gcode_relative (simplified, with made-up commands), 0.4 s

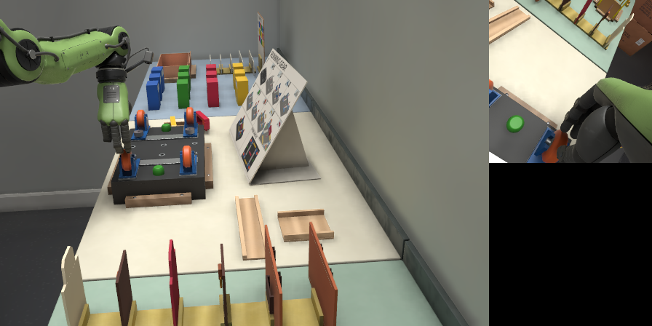R 511 -299 139, 24 11 -96, -90 -35 -26, 17, tips 15 30 125, 24 62 126, 6 62 126, -10 40 66. Base. Camera -496 -874 566, 88 26 -39, 27 -96 -3

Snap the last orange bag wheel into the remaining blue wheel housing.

G91 G1 X0.0 Y0.0 Z0.0 A0.0 B0.0 C0.0 S0.0
M100 (thumb) 0.2 7.0 -3.2
M100 (index) -1.0 -4.1 -2.2
M100 (middle) 0.0 -4.7 -2.2
M100 (ring) 0.0 0.0 -1.5
